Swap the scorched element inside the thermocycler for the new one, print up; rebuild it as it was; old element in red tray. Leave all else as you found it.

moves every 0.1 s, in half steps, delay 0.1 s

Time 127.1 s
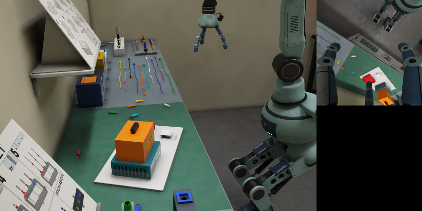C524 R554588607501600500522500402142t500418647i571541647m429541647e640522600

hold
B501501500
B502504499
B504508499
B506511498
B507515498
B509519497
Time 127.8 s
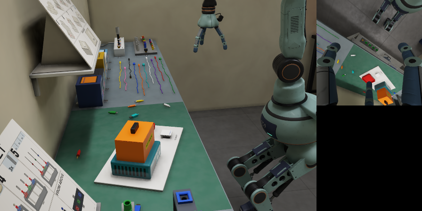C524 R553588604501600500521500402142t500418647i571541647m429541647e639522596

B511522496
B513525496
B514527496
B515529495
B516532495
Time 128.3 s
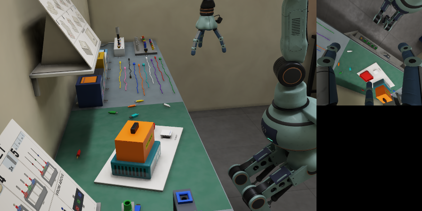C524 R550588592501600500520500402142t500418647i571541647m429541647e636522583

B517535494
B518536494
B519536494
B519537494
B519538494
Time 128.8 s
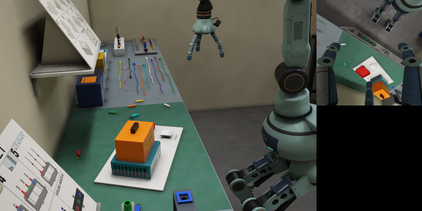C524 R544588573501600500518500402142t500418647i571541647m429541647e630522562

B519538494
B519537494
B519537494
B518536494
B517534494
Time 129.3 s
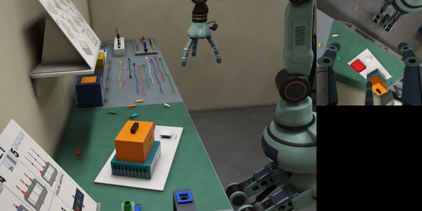C524 R537588553501600500515500401142t500418647i571541647m429541647e623522540

B517533495
B516530495
B514528495
B513525496
B511522497
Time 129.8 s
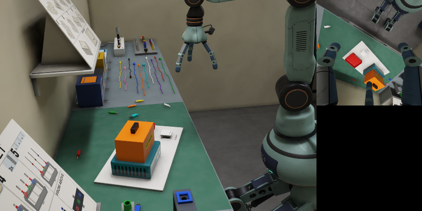C524 R531588536501600500513500401142t500418647i571541647m429541647e616522521

B510519497
B508516497
B506513498
B504509499
B503504499
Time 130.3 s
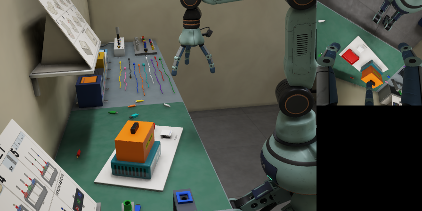C524 R527588526501600500512500401142t500418647i571541647m429541647e612522511

hold
hold
hold
hold
hold
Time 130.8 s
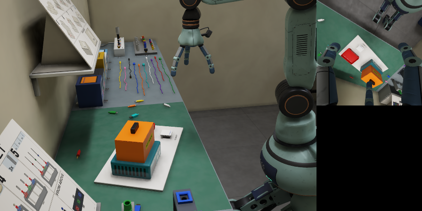C524 R527588526501600500512500401142t500418647i571541647m429541647e612522510

hold
R492494492500520500500t500509500i492495500m508495500
R481490484500544500500t500512500i490494500m510494500
R470496477500566500500t500511500i490495500m510495500
R462506469500584500500t500508499i491495499m509495499
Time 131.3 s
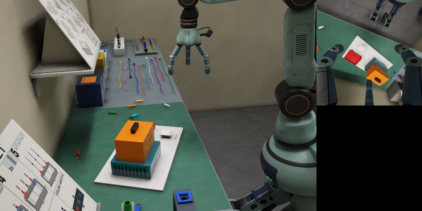C524 R524587523501600500490500401128t500428647i562536647m438536647e610522510

R453518463500594500500t500506500i491495500m509495500
R448524458500596500500t500505500i491494500m509494500
R446528456498594502500t500506500i490494500m510494500
R444528455498594502500t500507500i490494500m510494500
R444526455500596502500t500508500i490495500m510495500
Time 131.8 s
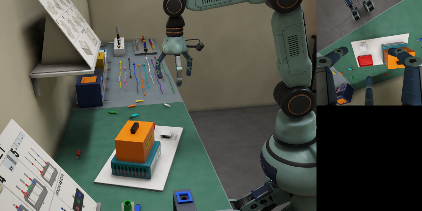C524 R511592512501600500417501444101t500437647i549528647m451528647e598524512

R446526456500594500500t500508500i490494500m510494500
R446526456500592500500t500508500i490494500m510494500
R444528455500594502500t500508500i490494500m510494500
R446528456500594502500t500509500i489494500m511494500
R446526456498594502500t500511500i489494500m511494500
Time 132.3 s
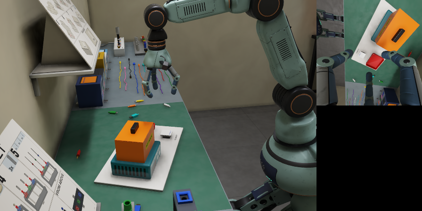C524 R495600499501600501405501530071t500450647i535520647m465520647e582530510

R444526455498596502500t500512500i495497500m505497500
R446528456500596502500t500512500i495497500m505497500
R448528456500592500500t500512500
R448526458500594500500t500505498i491495497m509495497
R453526463500590502500t500520492i473485486m527485486
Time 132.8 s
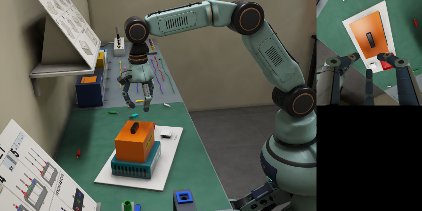C524 R481607487502600500464501593045t500467647i526515647m474515647e567539505

R462524469500580502500t500506498i493496497m507496497
R473520476500560502500t500517495i484491492m516491492
R483518486500540502500t500492504i516509507m484509507
R491512494500520502500t500492504
R495506497
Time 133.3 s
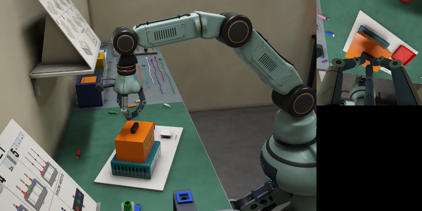C524 R473613480501600500521500598019t500478644i513508642m487508642e557548501

hold
R500500500500500500500
hold
R500500500
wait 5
R508512493
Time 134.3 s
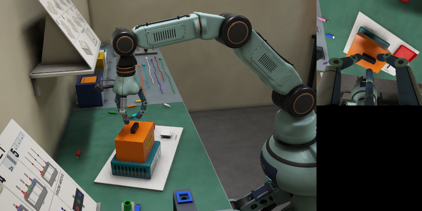C524 R472614480500600500522500598042t500471647i525515646m475514646e557548501

R515526487
R515534489
R510538494
R503534497
R500524500
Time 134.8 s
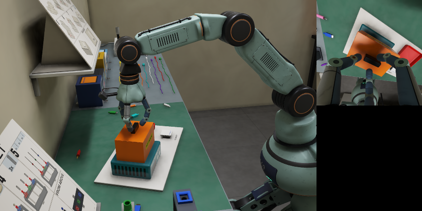C524 R475621478500600500522500598042t500471647i525515646m475514646e558547500

hold
hold
R500500500
Rt500506500i496498500m504498500
hold
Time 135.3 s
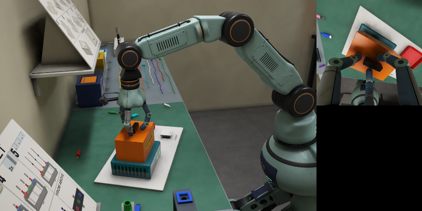C524 R475624478500600500522500598042t500471647i525515646m475514646e558547500

Ri496498500m504498500
Rt500506500i496497500m504497500
Rt500505500i496497500m504497500
Rt500505500i496497500m504497500
Rt500500499i496498500m504498500
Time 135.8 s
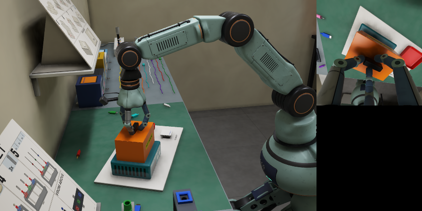C524 R475624478500600500522500598027t500479647i519511647m481511647e558547500

Rt500500499i496498500m504498500
Ri496498500m504498500
Ri496498500m504498500
Ri496497500m505498500
Rt500514494i484491490m516491490
Rt500527485i469482475m531482475
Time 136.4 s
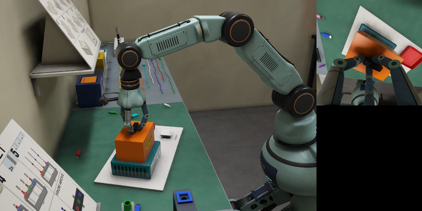C524 R475624478500600500522500598020t500479647i515508647m486508647e558547500

Rt500535476i460478459m540477459
R500492500i461479462m539479462
R500478500t500532478
R502460500
R504448501t500529480
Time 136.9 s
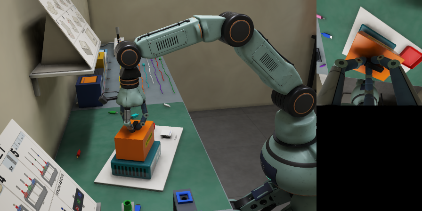C524 R475621478500600500522500598013t500485644i513506645m488506645e558547500

R500442500
R498432500
R500434500
R502450500
R502470500
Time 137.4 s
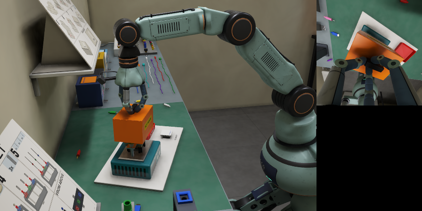C524 R475605478500600500522500598013t500485644i513506645m488506645e559546500

R500486500
hold
hold
hold
hold
R514500521502500500500
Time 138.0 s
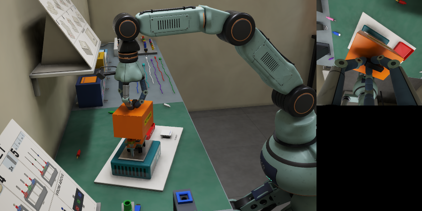C524 R475602478500600500522500598013t500485644i513506645m488506645e559546500

R527498545
R540494568502500498500
R549496584t500528482i461480462m539480462
R551498593502500498500
R549500595
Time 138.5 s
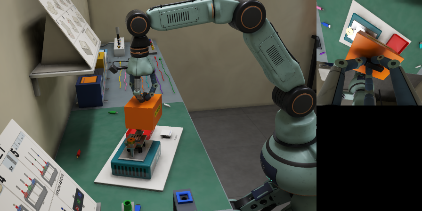C524 R484602494501600501522499598013t500485644i513506645m488506645e568538506

R545502596502502500500
R542506597
R538518598
R531530595502502498500
R524538595
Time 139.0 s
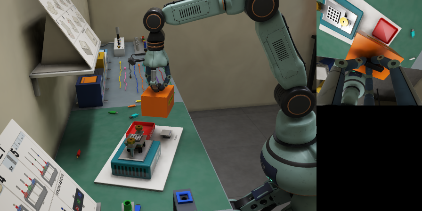C524 R496605521500600501523499597013t500485644i513506645m488506645e581530513

R518540594
R514542595
R510544596
R505544597502502500500i460481461m539480461
R500546596
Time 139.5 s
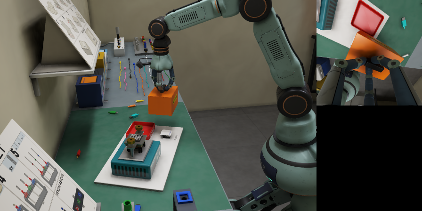C524 R500617548501600502524498597013t500485644i513506645m488506645e580531519

R493546597
R490550594
R492562574
R493572552
R496566526
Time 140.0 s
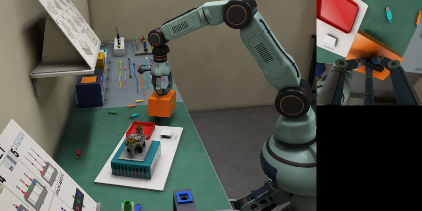C524 R498632571501600502525498597013t500485644i512506645m488507645e570538530

R499550506t500521487i467484473m533484473
R500526500t500508496i487494493m513494493
R500508500t500499500i501500500m499500500
Rt500497500i502502500m498501500
Rt500496500i504502500m496502500
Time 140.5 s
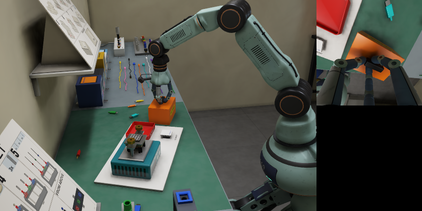C524 R498642573501600502525498597017t500483644i514507646m486507646e566542533

Rt500491501i508506500m492506500
Rt500491502i509506501m491506501
Rt500496502i506504501m494504501
R498496498t500499501
R498476498
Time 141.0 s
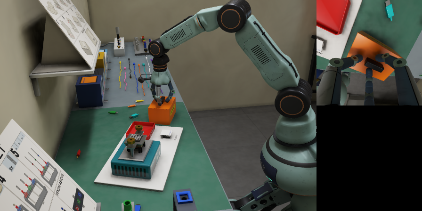C524 R498642573501600502525498597036t500474646i523513646m477513647e566542533

R498454491500502500500t500496500i503502500m497502500
R492450459500506500500
R483456427498512500500
R475470407498520500500
R473480400500524500500
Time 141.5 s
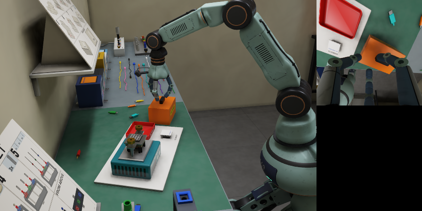C524 R495631562501600502531498595043t500470646i526514647m474515647e569539528

R475484398498526500500
R475484396498528502500
R475486398498528502500
R475486398498526502500
R475484398498526502500
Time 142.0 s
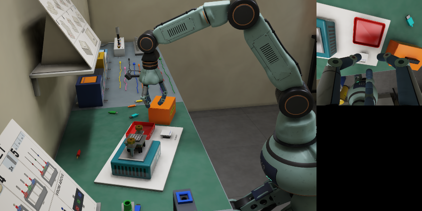C524 R488626534501600502554498584043t500470646i526515647m474515647e569537519

R475484398498526500500
R475486400498526500500
R475486400498526502500
R475484400498526502500
R477488407498524502500
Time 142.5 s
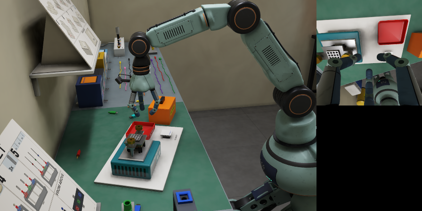C524 R481622505500600501573499568043t500470646i526515647m474515647e566539511

R484498433498516500500
R489506459500510500500
R494506480500506502500
R498502491
hold
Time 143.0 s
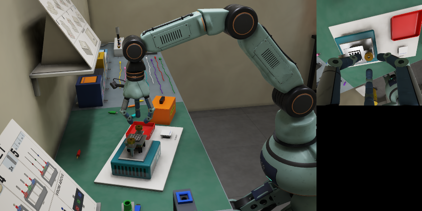C524 R478622492500600501581500559043t500470646i526515647m474515647e562542505

hold
hold
R500500500
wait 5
R500520500
R500538500
R500538500
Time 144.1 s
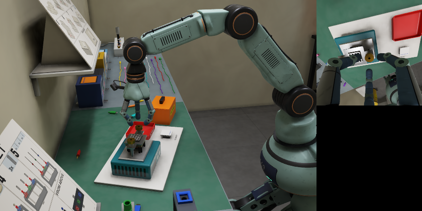C524 R478625492500600500581500559043t500470646i526515647m474515647e562542505

R500528500
R502516500
hold
R500500500
Rt500505500i495497500m505497500
Rt500511500i489494500m511494500
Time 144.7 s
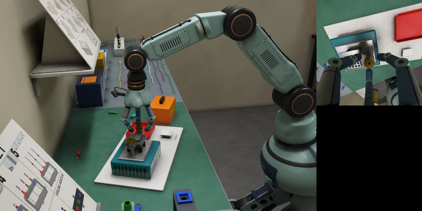C524 R478630492500600500581500559043t500470646i526515647m474515647e561543505

Rt500511500
Rt500502500i497498499m504498499
Rt500508497i489494495m511493495
Rt500515492i480489488m520489488
Rt500520490i475486484m525486484
hold
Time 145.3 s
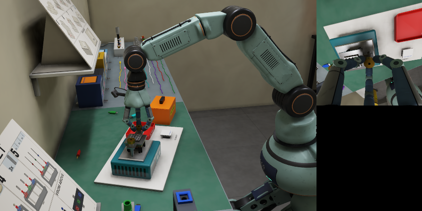C524 R478630492500600500581500559020t500482645i516509646m484509646e561543505

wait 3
R500496500i477486485
hold
hold
R500498500500488500500
R500498500500476500500
R500496500500470500500
R500496500500464500500
R500498500500452500500
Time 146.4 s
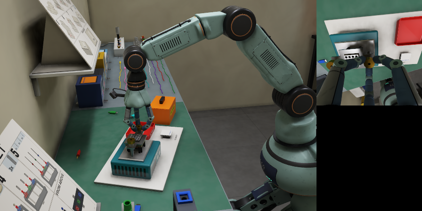C524 R478630492500600500571500570020t500482645i515509645m484509646e561544505

R500498500500442500500
R500496500500426498500
R500496500500416498500
R500498500500404500500
R500496500500394502500
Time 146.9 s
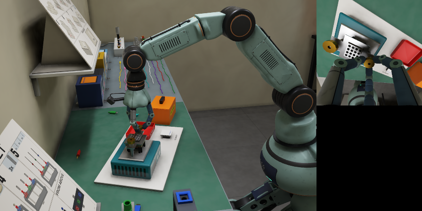C524 R478630492501600500518500598020t500482645i515509645m484509646e561544505

R500496500500390500500
R500498500502392500500
R500498500502392500500
R500496500500392500500
R500496500500390498500m525488484
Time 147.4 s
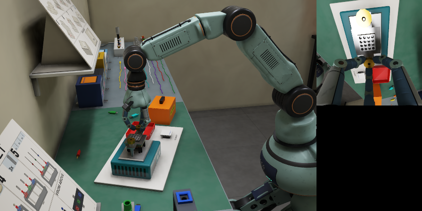C524 R478630492500600500426499567020t500482645i515509645m484508646e561544505

R500496500502392498500
R500498500500392500500
R500498502500390500500
R500496502500390500500
R500496500502390500500
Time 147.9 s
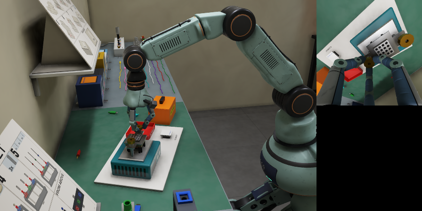C524 R478630492500600500404500470020t500482645i516509646m485509646e561544505

R500498500502392500500
R500498500500394500500
R500496500500390498500
R500496500502392500500
R500498500502392500500
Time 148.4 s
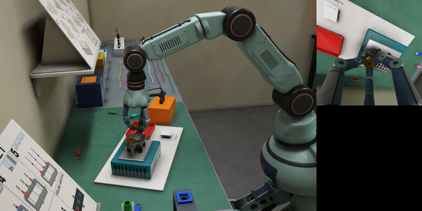C524 R478630492500600500478500403020t500482645i516509646m485509646e561544505

R500496500500390500500
R500496502500390500500
R500498502500392500500
R500498500502392500500
R500496500502398500500t500513494i482490489m518490489
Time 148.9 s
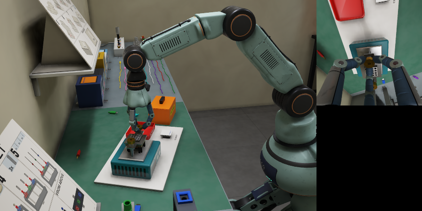C524 R478630492500600500572500430020t500482645i516509646m485509646e561544505

R500496500500432500500t500504498i493496497m507496497
R500498502500472500500t500499500i501500500m499501500
R500498502500492500500t500497500i503501500m498502500
R500498500500506500500t500495500i504502500m497502500
R500500500500546500500
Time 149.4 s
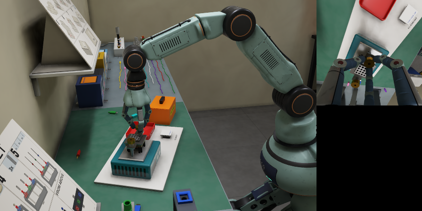C524 R478629492500600500597500476025t500480646i517510646m482510646e561544505

R500500500500588500500t500498500
R500500500500606500500t500499500i502501500m497501500
R500500500500610500500t500498501i502501500m497501500
R500502500500610502500
R500502500500610502500
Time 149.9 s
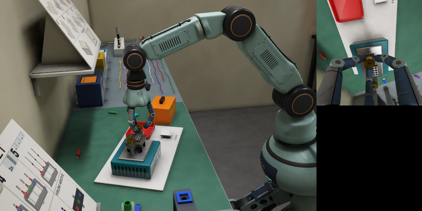C524 R478629492500600501554500416032t500476646i521512646m479512646e561544505

R502500500498608500500
R500500500498608500500t500499500
R500500500500608500500
R500500498500608500500
R500500500500608500500
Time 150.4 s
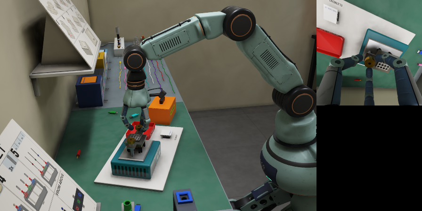C524 R478629492500600501454501411035t500474646i522512646m478513646e561544505

R500500500498608502500
R500500500498610502500
R500498500500610500500
R500500500500610500500
R500500500500610500500
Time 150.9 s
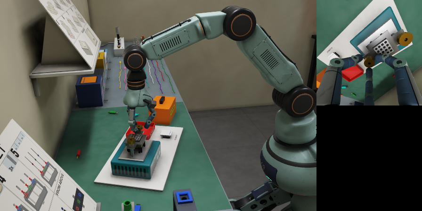C524 R478629492500600500400500494035t500474646i522512646m478513646e561544505

R500500500498608500500
R500500500498610502500
R500500500500610502500
R500500500500608500500
R500500500500608500500
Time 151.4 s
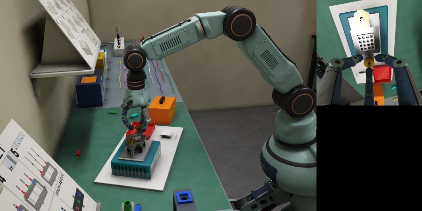C524 R478629492500600500445500583035t500474646i522512646m478513646e561543505

R500500500500610500500
R500500500500608500500
R500500500500608502500t500506500i497498500m504498500
R500500500500608502500t500510500
R500500500500600500500t500505500i497498500m504498500
